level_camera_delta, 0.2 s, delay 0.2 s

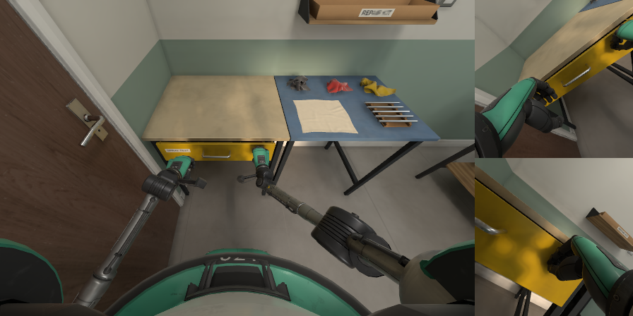R 90 651 511, -4 70 71, -3 -71 70, 0, tips 15 42 124, 21 52 126, 5 48 124, -13 51 122, -28 53 110. L -185 541 326, 1 97 22, 0 22 -97, 40, tips 15 -20 124, 22 -74 125, 4 -74 126, -13 -75 122, -27 -76 109. Base. Head 0 50. Camera 1354, 0 81 59, 100 0 0

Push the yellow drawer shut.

R500500510500500500500t501503499i500497499m500501500r500500500 L500500500500500500499t500500500m500500500r500500500l500500500
